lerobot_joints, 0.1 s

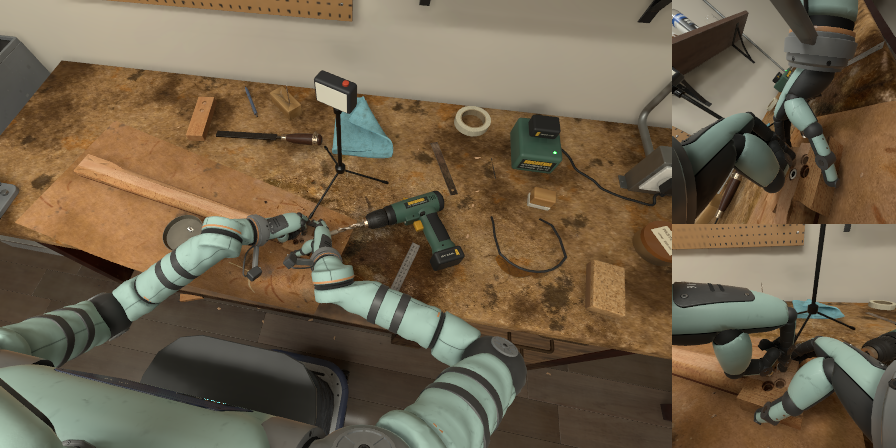R joints 36 45 -67 118 16 -61 139, 423 -39 25, 16 69 -71, 97 -23 0, 67, tips 12 -2 105, 17 78 106, 3 78 106. L joints 24 14 -39 110 37 -70 25, 429 -40 44, 26 -20 -94, -63 70 -32, 0, tips 18 -37 68, 14 -41 105, 5 -37 62. Torso joints 335. Base. Camera 119 -211 750, 44 12 -89, 20 -98 -4
{"right_j1.pos": 36.5, "right_j2.pos": 45.1, "right_j3.pos": -66.6, "right_j4.pos": 118.3, "right_j5.pos": 16.2, "right_j6.pos": -61.0, "right_j7.pos": 139.0, "right_grip.pos": 83, "right_thumb_x.pos": 11.9, "right_thumb_y.pos": -1.8, "right_thumb_z.pos": 104.7, "right_index_x.pos": 17.2, "right_index_y.pos": 77.9, "right_index_z.pos": 106.2, "right_middle_x.pos": 3.5, "right_middle_y.pos": 78.2, "right_middle_z.pos": 105.7, "left_j1.pos": 23.6, "left_j2.pos": 13.9, "left_j3.pos": -39.3, "left_j4.pos": 110.1, "left_j5.pos": 36.6, "left_j6.pos": -69.5, "left_j7.pos": 25.3, "left_grip.pos": 0, "left_thumb_x.pos": 17.9, "left_thumb_y.pos": -37.3, "left_thumb_z.pos": 67.8, "left_index_x.pos": 14.3, "left_index_y.pos": -40.8, "left_index_z.pos": 104.7, "left_middle_x.pos": 5.0, "left_middle_y.pos": -36.5, "left_middle_z.pos": 62.4, "t1.pos": 335.0, "forward.pos": 0.0, "left.pos": 0.0, "turn_left.pos": 0.0}

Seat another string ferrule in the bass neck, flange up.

{"right_j1.pos": 36.6, "right_j2.pos": 45.3, "right_j3.pos": -66.5, "right_j4.pos": 118.6, "right_j5.pos": 16.4, "right_j6.pos": -61.1, "right_j7.pos": 139.0, "right_grip.pos": 65, "right_thumb_x.pos": 14.8, "right_thumb_y.pos": 23.3, "right_thumb_z.pos": 104.7, "right_index_x.pos": 16.9, "right_index_y.pos": 58.6, "right_index_z.pos": 106.1, "right_middle_x.pos": 4.0, "right_middle_y.pos": 68.5, "right_middle_z.pos": 105.0, "left_j1.pos": 23.8, "left_j2.pos": 14.7, "left_j3.pos": -38.0, "left_j4.pos": 109.2, "left_j5.pos": 40.8, "left_j6.pos": -67.8, "left_j7.pos": 25.3, "left_grip.pos": 0, "left_thumb_x.pos": 17.8, "left_thumb_y.pos": -37.5, "left_thumb_z.pos": 67.8, "left_index_x.pos": 14.3, "left_index_y.pos": -39.1, "left_index_z.pos": 103.9, "left_middle_x.pos": 5.0, "left_middle_y.pos": -36.5, "left_middle_z.pos": 62.3, "t1.pos": 335.0, "forward.pos": 0.0, "left.pos": -0.1, "turn_left.pos": 0.0}
